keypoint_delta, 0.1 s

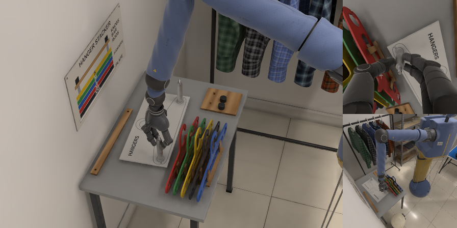R -104 1606 1449, 0 100 1, -72 0 69, 17, tips 0 -24 177, 15 15 178, -15 18 179. Base. Camera 2504, -2 71 71, 100 3 0

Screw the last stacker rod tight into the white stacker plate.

R500501499490500498508500502t500502499i500496500m500498499 B500500500
